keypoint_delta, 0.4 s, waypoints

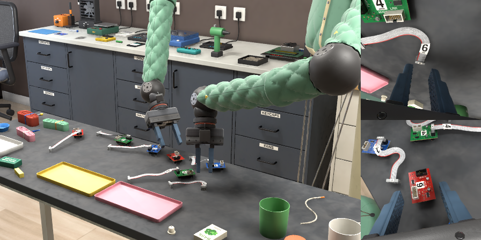R -35 666 1640, 31 67 -67, -91 0 -42, 52. L 69 664 1424, -3 88 -47, 100 0 -5, 24. Camera 1521, 0 34 94, 100 0 0

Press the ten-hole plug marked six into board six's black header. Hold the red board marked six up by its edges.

R499500500501499500501500500 L499500501499502503499501503
